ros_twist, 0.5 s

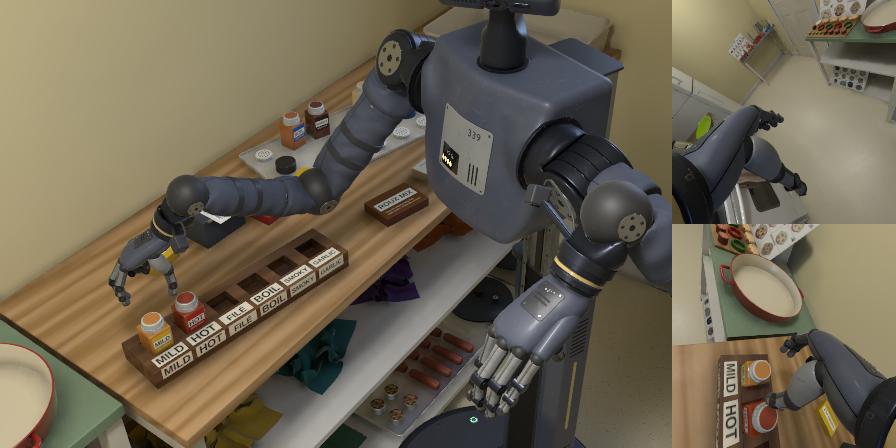R 615 -296 156, 0 0 -100, 93 -37 0, 69, tips 15 5 124, 24 89 125, 7 89 125, -10 40 66, -21 39 60. L 377 442 462, 0 0 -100, -100 0 0, 96, tips 15 12 123, 21 -106 124, 4 -106 125, -13 -107 122, -28 -104 102. Base. Camera 872 972 1238, -36 -70 -61, -86 50 -6

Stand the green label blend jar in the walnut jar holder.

right_twist: {linear: {x: -0.002, y: -0.003, z: 0.000}, angular: {x: 0.00, y: 0.00, z: 0.00}}
right_gripper: {position: 0.069}
right_thumb: {thumb_x: 0.000, thumb_y: 0.000, thumb_z: 0.000}
right_index: {index_x: 0.000, index_y: 0.000, index_z: 0.000}
right_middle: {middle_x: 0.000, middle_y: 0.000, middle_z: 0.000}
right_ring: {ring_x: 0.000, ring_y: 0.000, ring_z: 0.000}
right_little: {little_x: 0.000, little_y: 0.000, little_z: 0.000}
left_twist: {linear: {x: 0.002, y: -0.001, z: -0.001}, angular: {x: 0.00, y: 0.00, z: 0.00}}
left_gripper: {position: 0.096}
left_thumb: {thumb_x: 0.000, thumb_y: 0.000, thumb_z: 0.000}
left_index: {index_x: 0.000, index_y: 0.000, index_z: 0.000}
left_middle: {middle_x: 0.000, middle_y: 0.000, middle_z: 0.000}
left_ring: {ring_x: 0.000, ring_y: 0.000, ring_z: 0.000}
left_little: {little_x: 0.000, little_y: 0.000, little_z: 0.000}
cmd_vel: {linear: {x: -0.132, y: 0.014}, angular: {z: -0.428}}
